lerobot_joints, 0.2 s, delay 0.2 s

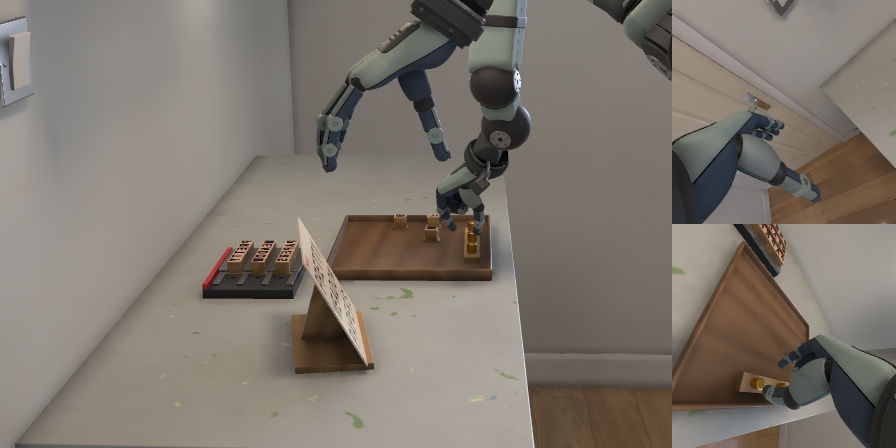R joints 135 28 -17 133 33 37 18, 317 -462 57, -20 -19 -96, 71 -70 -1, 18, tips 12 18 104, 12 61 105, 5 36 62, -8 34 56. L joints 157 33 38 108 50 -13 -21, 521 212 329, 0 0 -100, -100 0 0, 81, tips 13 10 103, 18 -89 104, 3 -89 105, -11 -90 102. Torso joints 726. Base. Camera 642 1163 540, -8 -96 -28, -100 9 -4
{"right_j1.pos": 134.7, "right_j2.pos": 28.5, "right_j3.pos": -16.6, "right_j4.pos": 133.5, "right_j5.pos": 32.9, "right_j6.pos": 36.6, "right_j7.pos": 17.7, "right_grip.pos": 23, "right_thumb_x.pos": 12.3, "right_thumb_y.pos": 17.8, "right_thumb_z.pos": 104.0, "right_index_x.pos": 12.3, "right_index_y.pos": 60.9, "right_index_z.pos": 104.9, "right_middle_x.pos": 5.2, "right_middle_y.pos": 36.2, "right_middle_z.pos": 61.8, "right_ring_x.pos": -8.4, "right_ring_y.pos": 33.7, "right_ring_z.pos": 55.5, "left_j1.pos": 156.7, "left_j2.pos": 32.8, "left_j3.pos": 38.4, "left_j4.pos": 108.4, "left_j5.pos": 50.4, "left_j6.pos": -13.4, "left_j7.pos": -21.0, "left_grip.pos": 100, "left_thumb_x.pos": 12.6, "left_thumb_y.pos": 10.3, "left_thumb_z.pos": 103.3, "left_index_x.pos": 17.7, "left_index_y.pos": -89.0, "left_index_z.pos": 104.3, "left_middle_x.pos": 3.4, "left_middle_y.pos": -89.5, "left_middle_z.pos": 105.3, "left_ring_x.pos": -10.6, "left_ring_y.pos": -90.1, "left_ring_z.pos": 102.1, "t1.pos": 725.7, "forward.pos": 0.0, "left.pos": 0.0, "turn_left.pos": 0.0}

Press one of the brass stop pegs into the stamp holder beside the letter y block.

{"right_j1.pos": 134.8, "right_j2.pos": 29.0, "right_j3.pos": -17.3, "right_j4.pos": 135.3, "right_j5.pos": 32.6, "right_j6.pos": 38.6, "right_j7.pos": 18.1, "right_grip.pos": 23, "right_thumb_x.pos": 12.2, "right_thumb_y.pos": 17.3, "right_thumb_z.pos": 104.0, "right_index_x.pos": 12.1, "right_index_y.pos": 60.9, "right_index_z.pos": 104.8, "right_middle_x.pos": 5.1, "right_middle_y.pos": 36.3, "right_middle_z.pos": 61.8, "right_ring_x.pos": -8.4, "right_ring_y.pos": 33.6, "right_ring_z.pos": 55.1, "left_j1.pos": 156.7, "left_j2.pos": 32.7, "left_j3.pos": 38.4, "left_j4.pos": 108.4, "left_j5.pos": 50.4, "left_j6.pos": -13.4, "left_j7.pos": -20.9, "left_grip.pos": 100, "left_thumb_x.pos": 12.6, "left_thumb_y.pos": 10.3, "left_thumb_z.pos": 103.3, "left_index_x.pos": 17.8, "left_index_y.pos": -89.0, "left_index_z.pos": 104.3, "left_middle_x.pos": 3.4, "left_middle_y.pos": -89.5, "left_middle_z.pos": 105.3, "left_ring_x.pos": -10.6, "left_ring_y.pos": -90.1, "left_ring_z.pos": 102.1, "t1.pos": 725.7, "forward.pos": 0.0, "left.pos": 0.0, "turn_left.pos": 0.0}
